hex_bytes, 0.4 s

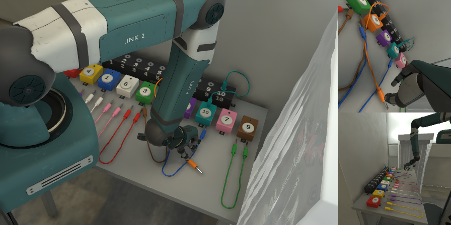R 146 874 610, 28 95 -13, 55 -5 83, 12, tips 15 28 125, 15 66 125, 6 43 74. Base. Camera 1653, 7 75 66, 100 -9 0

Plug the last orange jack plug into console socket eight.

81F7F79F17D475E799E0D800800800800800800800800800800800800
